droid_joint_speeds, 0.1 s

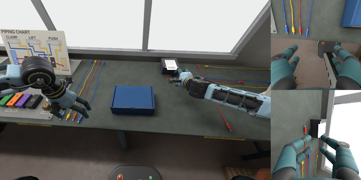R joints 71 64 -93 113 11 -49 83, 606 -260 127, 87 0 -50, 50 1 87, 23, tips 19 -20 131, 19 19 131, -19 19 131, -19 -19 131. L joints 125 74 -124 134 -84 84 -34, 351 257 160, 0 0 -100, 0 -100 0, 93, tips 19 54 131, 19 -55 131, -19 -55 131, -19 55 131. Torso joints 662. Base. Head 0 51. Camera 129 0 577, 63 0 -77, 0 -100 0

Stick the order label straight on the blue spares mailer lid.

[-0.08, -0.33, 0.00, -0.54, -0.31, 0.18, 0.21, 0.80, 0.000, 0.000, 0.000, 0.000, 0.000, 0.000, 0.000, 0.000, 0.000, 0.000, 0.000, 0.000, 0.01, 0.01, 0.00, 0.02, 0.00, 0.01, 0.01, 0.17, 0.000, 0.000, 0.000, 0.000, 0.000, 0.000, 0.000, 0.000, 0.000, 0.000, 0.000, 0.000, 0.000, 0.000, 0.000, 0.00, 0.00, 0.00]
